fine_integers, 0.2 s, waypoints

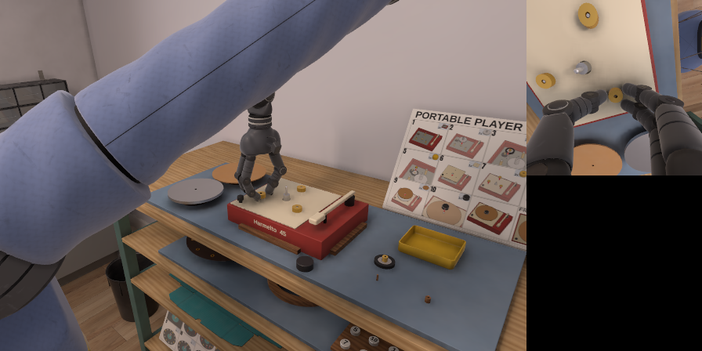R 701 -63 89, -1 1 -100, -93 37 1, 23, tips 0 -23 176, 15 22 178, -15 22 178. Base. Camera 29 -657 506, 69 61 -39, 65 -76 -3
70116,-6322,8928,17671,-25972,-174,2299,0,-2314,17588,1517,2235,17789,-1517,2234,17755,0,0,0

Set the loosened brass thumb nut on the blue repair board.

70042,-6362,8888,11764,-29145,-192,2286,0,-2326,17585,1517,2249,17783,-1517,2249,17750,4,1,-3
